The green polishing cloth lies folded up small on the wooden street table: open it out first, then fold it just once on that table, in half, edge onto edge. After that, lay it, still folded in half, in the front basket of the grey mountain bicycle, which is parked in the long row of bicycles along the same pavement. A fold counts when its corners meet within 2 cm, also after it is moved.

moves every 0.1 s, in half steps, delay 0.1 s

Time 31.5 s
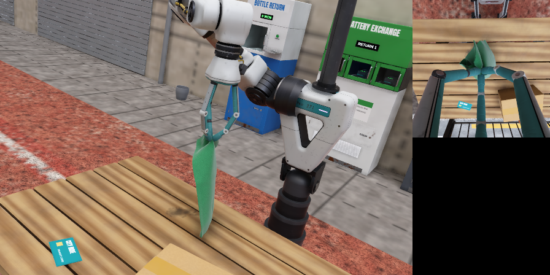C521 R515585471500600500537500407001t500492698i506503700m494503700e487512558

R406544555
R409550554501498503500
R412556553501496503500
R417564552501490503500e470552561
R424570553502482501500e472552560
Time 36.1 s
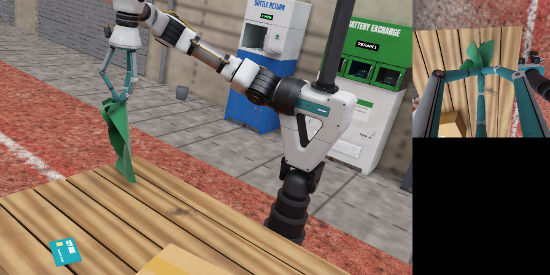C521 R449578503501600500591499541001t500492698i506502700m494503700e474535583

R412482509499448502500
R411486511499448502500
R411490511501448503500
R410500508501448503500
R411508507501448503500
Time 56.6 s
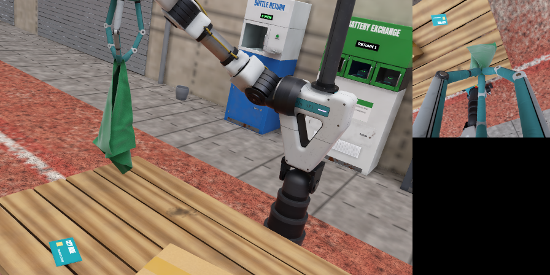C521 R452548490500600500504500600002t500494700i506505700m493505700e483516563

hold
hold
hold
hold
hold
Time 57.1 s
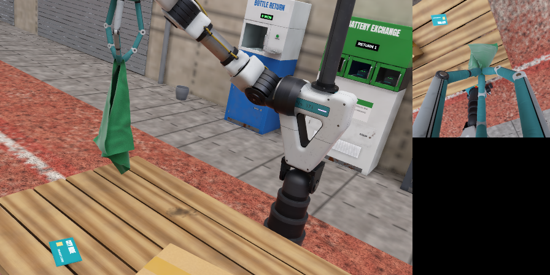C521 R452548490500600500504500600002t500494700i506505700m493505700e483516563

hold
hold
hold
hold
hold
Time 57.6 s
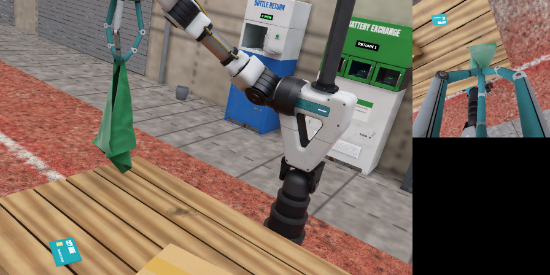C521 R452548490500600500504500600002t500494700i506505700m493505700e483516563

hold
hold
hold
hold
hold
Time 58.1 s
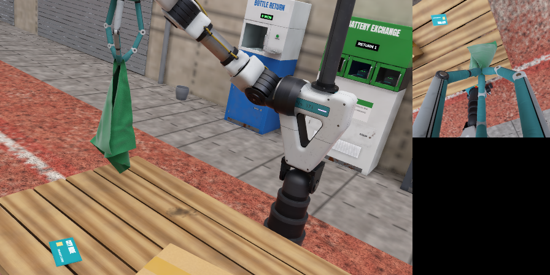C521 R452548490500600500504500600002t500494700i506505700m493505700e483516563

hold
hold
hold
hold
hold
hold
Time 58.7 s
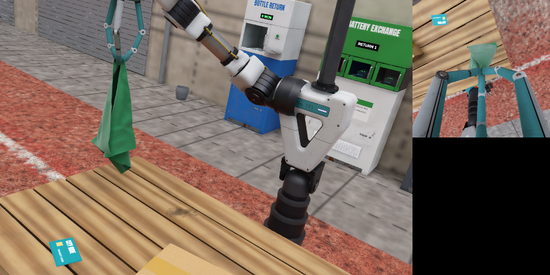C521 R452548490500600500504500600002t500494700i506505700m493505700e483516563

hold
hold
hold
hold
hold
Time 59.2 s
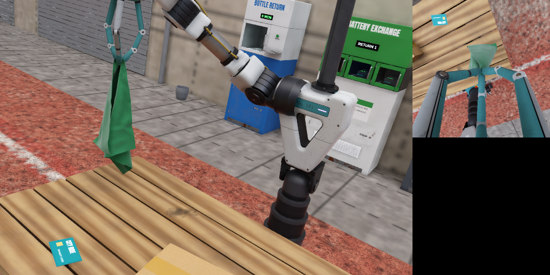C521 R452548490500600500504500600002t500494700i506505700m493505700e483516563

hold
hold
hold
hold
R485498522500512500500
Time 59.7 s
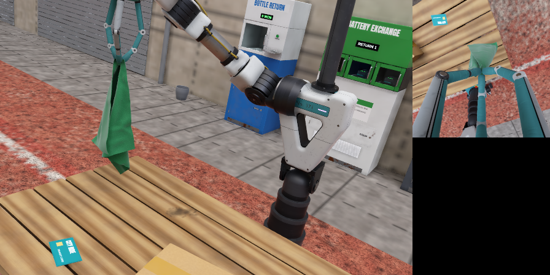C521 R452548490500600500504500600002t500494700i506505700m493505700e483516563

R468498544500526500500e497502526
R445498572500536500500e497502542
R433500589500540500500e497502549
R425502600499540502500e494506552
R422506605499540502500e493510553
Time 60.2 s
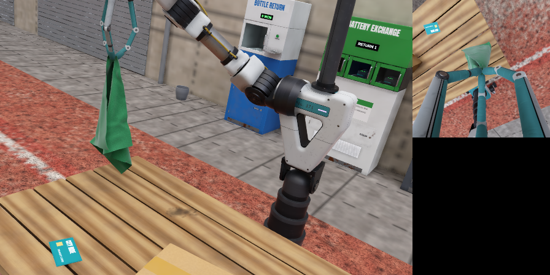C521 R443548501501600500523500597002t500494700i506505700m493505700e483516571

R421508609502540501500e495514550
R425514611502540501500e493516549
R434532607502542501500e485532554
R442552601502542501500e480548563
R451576590500542500500e477560568
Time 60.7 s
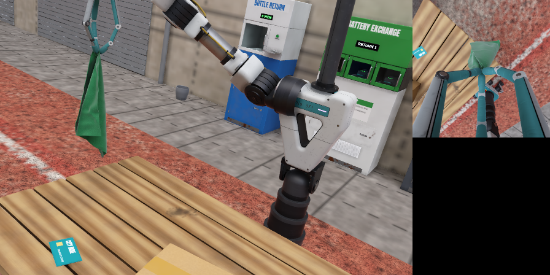C521 R427552522500600500549500587002t500494700i506505700m493505700e481520583

R458594577500540500500e476572569
R467608566502540501500e477580568
R473616559502540501500
R480622551502540501500
R486624545500540500500
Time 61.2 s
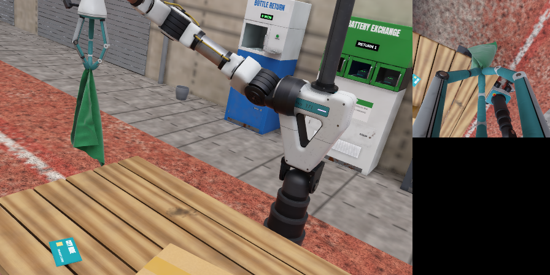C521 R419572537500600500571499570001t500494700i506505700m493505700e477534597

R496626539499540502500
R503630534499542502500
R512630532499542502500
R519630532500540500500
R525628533500534500500
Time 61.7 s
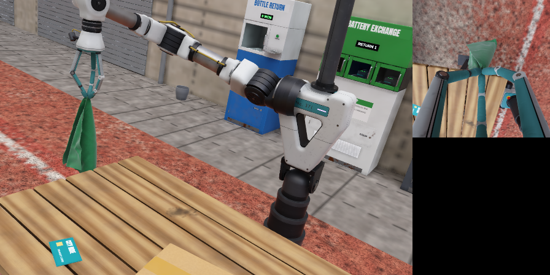C521 R418598544500600500588500547001t500494700i506505700m493505700e477550609

R530626536500526500500
R538620542500518500500
R546612552
R558600561
R566586563
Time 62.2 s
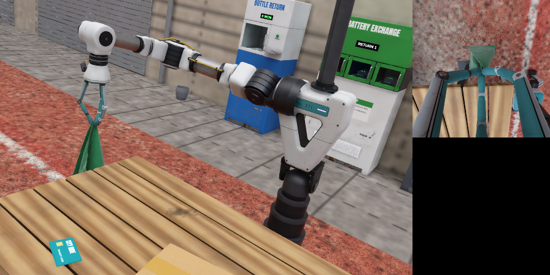C521 R424623552500600501594500534001t500494700i506505700m493505700e482566622

R566566558e546568568
R557548549
R540526534
hold
hold
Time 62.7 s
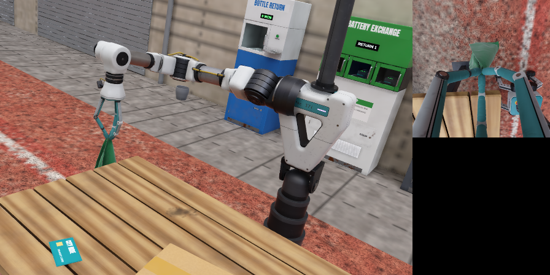C521 R434635562500600500594500533001t500494700i506505700m493505700e489577632

hold
hold
hold
hold
hold
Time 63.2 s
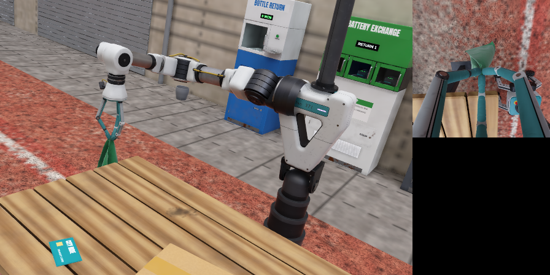C521 R435635563500600500594500533001t500494700i506505700m493505700e489577632

hold
hold
hold
hold
hold
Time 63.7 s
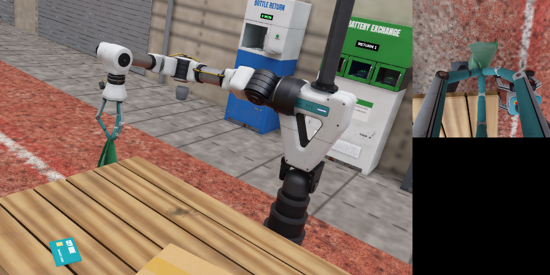C521 R435635563500600500594500533001t500494700i506505700m493505700e489577632

hold
hold
hold
hold
hold
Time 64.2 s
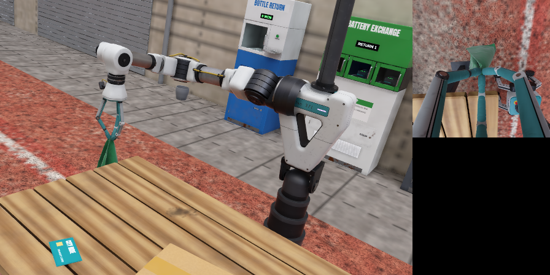C521 R435635563500600500594500533001t500494700i506505700m493505700e489577632

hold
hold
hold
hold
hold
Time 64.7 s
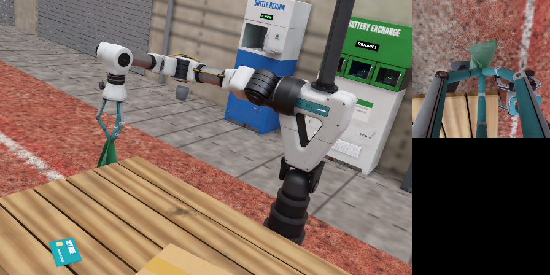C521 R435635563500600500594500533001t500494700i506505700m493505700e489577632

hold
hold
hold
hold
hold
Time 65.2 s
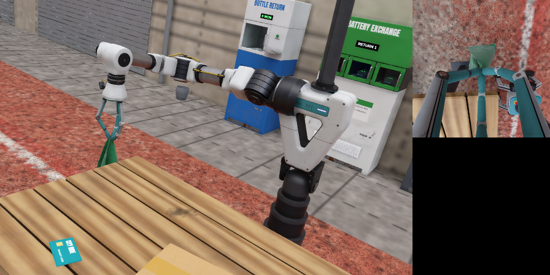C521 R435635563500600500594500533001t500494700i506505700m493505700e489577632

hold
hold
hold
hold
hold
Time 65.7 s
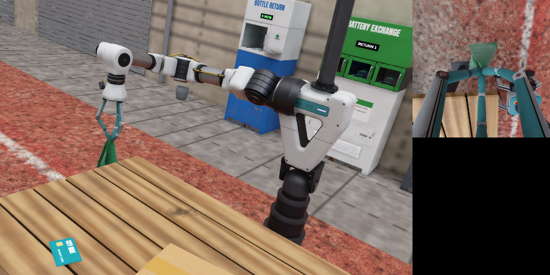C521 R435635563500600500594500533001t500494700i506505700m493505700e489577632

hold
hold
hold
hold
hold
